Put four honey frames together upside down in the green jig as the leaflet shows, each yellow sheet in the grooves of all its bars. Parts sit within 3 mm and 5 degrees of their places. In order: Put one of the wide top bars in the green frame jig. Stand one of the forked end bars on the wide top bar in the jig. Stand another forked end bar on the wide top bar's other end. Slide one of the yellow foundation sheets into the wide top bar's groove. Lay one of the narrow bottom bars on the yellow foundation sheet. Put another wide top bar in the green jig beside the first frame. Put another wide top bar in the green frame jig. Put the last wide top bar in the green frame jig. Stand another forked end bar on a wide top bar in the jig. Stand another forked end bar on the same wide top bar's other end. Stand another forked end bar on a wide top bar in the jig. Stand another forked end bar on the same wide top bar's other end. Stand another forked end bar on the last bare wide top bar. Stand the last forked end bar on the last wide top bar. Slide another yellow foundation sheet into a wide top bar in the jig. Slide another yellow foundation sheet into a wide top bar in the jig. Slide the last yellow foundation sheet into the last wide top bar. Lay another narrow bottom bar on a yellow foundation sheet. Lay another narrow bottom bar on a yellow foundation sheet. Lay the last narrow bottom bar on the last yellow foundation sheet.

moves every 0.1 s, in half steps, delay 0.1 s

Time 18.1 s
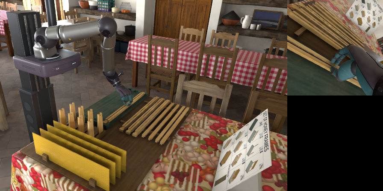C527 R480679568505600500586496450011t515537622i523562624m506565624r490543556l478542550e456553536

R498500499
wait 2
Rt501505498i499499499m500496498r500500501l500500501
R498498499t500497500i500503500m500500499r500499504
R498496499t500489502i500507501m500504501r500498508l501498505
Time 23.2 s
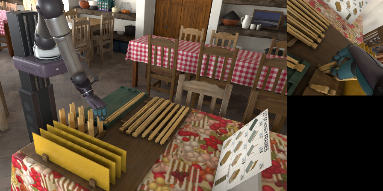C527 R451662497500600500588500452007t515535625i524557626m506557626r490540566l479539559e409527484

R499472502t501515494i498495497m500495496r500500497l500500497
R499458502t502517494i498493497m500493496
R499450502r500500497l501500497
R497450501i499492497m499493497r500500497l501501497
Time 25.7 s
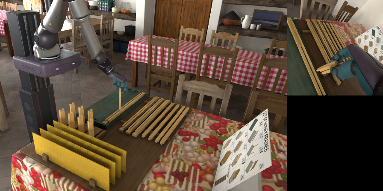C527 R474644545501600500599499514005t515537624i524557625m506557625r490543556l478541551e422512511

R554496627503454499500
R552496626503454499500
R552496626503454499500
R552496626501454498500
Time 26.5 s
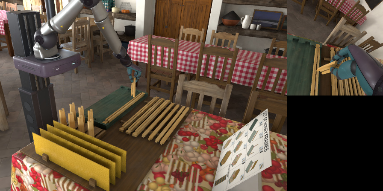C527 R492644586501600501579499561005t515537624i524557625m506557625r490543556l478541551e437518529

R554498625503454499500
R554502625503454499500
R553512614501456498500
R550526598501462498500
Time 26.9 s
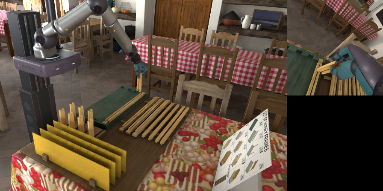C527 R502644607501600502560498580005t515537624i524557625m506557625r490543556l478541551e445526537

R538536571501472498500
R522540541501482498500
R509534518
hold
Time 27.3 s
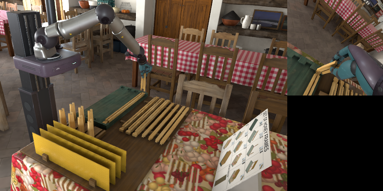C527 R508651618501600501546498589005t515537624i524557625m506557625r490543556l478541551e453540543

hold
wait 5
R496496499
hold
hold
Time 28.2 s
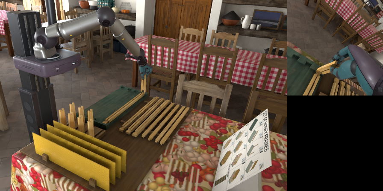C527 R508652618501600502546498589005t515537624i524557625m506557625r490543556l478541551e453541543

hold
hold
R497502497
R497506495500502500500
R498510493
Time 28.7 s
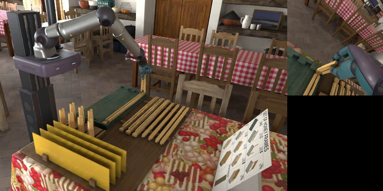C527 R508652618501600502546498589005t515537624i524557625m506557625r490543556l478541551e454541543

R498510493
R496508492
R493504489
R490502486
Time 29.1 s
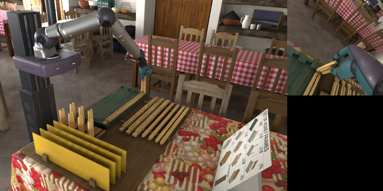C527 R508654617501600502547498588005t515537624i524557625m506557625r490543556l478541551e454542542

R490500486
R491500489
R494504494
R496508499
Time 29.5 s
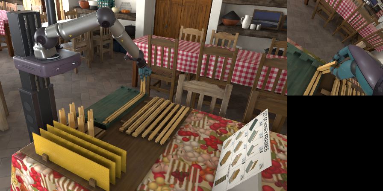C527 R507654615501600502547498588005t515537624i524557625m506557625r490543556l478541551e454542540

R497512501
R499512502
R499512502
R499510502
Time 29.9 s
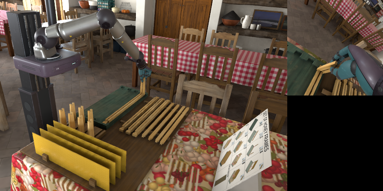C527 R507656615501600502547498588005t515537624i524557625m506557625r490543556l478541551e454544540

R499508502
R499506502
hold
hold
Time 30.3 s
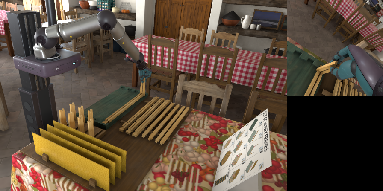C527 R507658616501600502547498588005t515537624i524557625m506557625r490543556l478541551e455545541

hold
R496500499t501509497i499495498m500496498
R496498499t500501500i500499500m500499500
R496496499t500498500i500502500m500502500
R496492499t500496500i500504500m500504500
R498476499t500493500i500508500m500508500r500499501l500499501
R498452499t500493500r500499502l501497503e486464504
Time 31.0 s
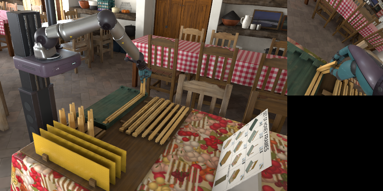C527 R507658616501600502547498588010t515534624i524559625m506559625r490543556l478541551e455545541

R497426495500504500500r500498506l501498505e475440505
R492410487500508500500r500499504e465422503
R477418455500520500500e454412487
R459438417500532500500r500498503l500500502
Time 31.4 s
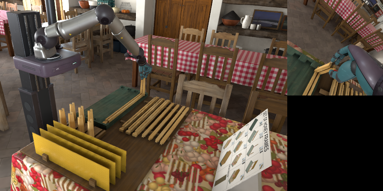C527 R507646615501600502549498587023t515528624i524566625m506566625r490541561l479539556e450533541

R446462388499540502500r500498503
R438478373499544502500r500499503l500500502
R437488370499544502500l500500502
R435494370500542500500r500501502
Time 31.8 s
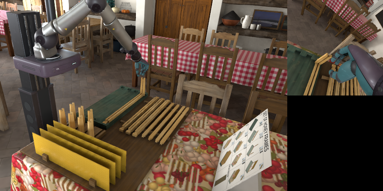C527 R499640598501600501567498574023t515528624i524566625m506566625r490539564l478539558e440521532

R435494370500542500500
R433494369499542502500l501500501
R433494369499542502500
R433496369497542501500
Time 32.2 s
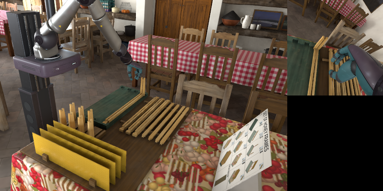C527 R490639579502600502581498559023t515528624i524566625m506566625r490540566l479539559e433515524

R435496370497540501500
R435496370497540501500e436478439
R435494370500542500500e431480435
R433496369500542500500e427482439
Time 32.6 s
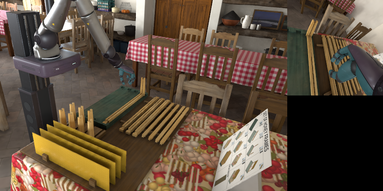C527 R479638556501600500593499536023t515528624i524566625m506566625r490540566l479539560e420510512

R435494370500542500500e425482446
R434496372499542502500e423484452
R435496370499542502500e422486456
R435496370499542502500
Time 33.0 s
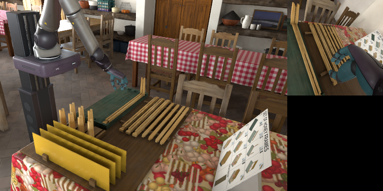C527 R468638535501600501599499513023t515528624i524566625m506566625r490540566l479539560e407507503

R435496370499542502500
R435498370499542502500
R434502372500542500500
R434506372500542500500
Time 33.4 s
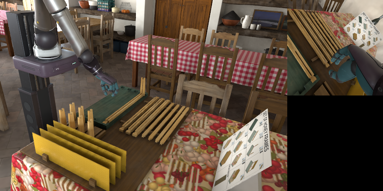C527 R460637516500600500600500492023t515528624i524566625m506566625r490540566l479539560e397506499

R436514372500542500500
R438524373497542501500
R440536380499540502500
R447544390499536502500e470540450
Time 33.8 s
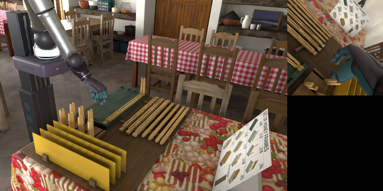C527 R448640493500600500594500466023t515528624i524566625m506566625r490540566l479539560e385509492

R461552420500528500500
R476552452
R487538481
R495520496497502501500
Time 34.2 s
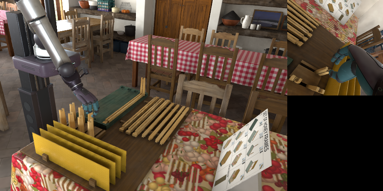C527 R442648480500600501588500453023t515528624i524566625m506566625r490540566l479539560e383516484

hold
hold
hold
hold
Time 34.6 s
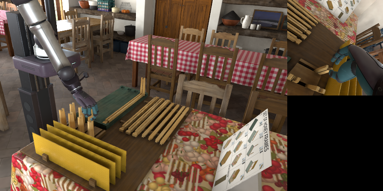C527 R442650479500600500588500452023t515528624i524566625m506566625r490540566l479539560e384517483

hold
hold
R501498503
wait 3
R499514504
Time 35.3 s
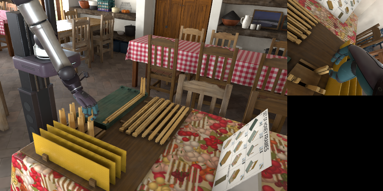C527 R442650480500600500588500452023t515528624i524566625m506566625r490540566l479539560e384516484

R499528504t500499500
R499542504t500504499i499498499m500498499l500500499
R497548501t500502500i500498500m500498500l499500500
R497548501t500504500i500498500m500498500l500500499
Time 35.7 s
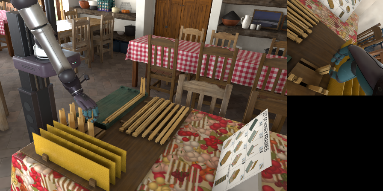C527 R442655480500600500588500452020t515530623i523564625m506565625r490540566l479539559e386522480

R497544501t500501501i500498501m500497501l500500501
R499530502t500502500i500496500m500496500
R499518502t500503500i500495500m500495500
R497508501t500504500i500494500m500495500
